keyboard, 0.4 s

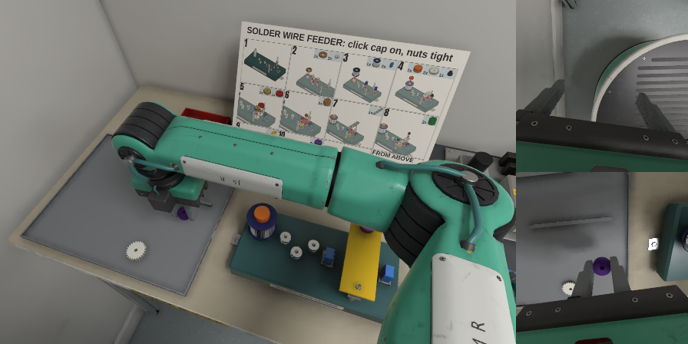R -157 507 285, 1 100 -1, 97 -1 -24, 25. L -439 1002 21, 4 99 15, 91 2 -41, 110. Camera 1434, -3 80 60, 100 3 0

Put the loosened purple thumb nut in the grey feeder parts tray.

R> a1 f40 e4 x25
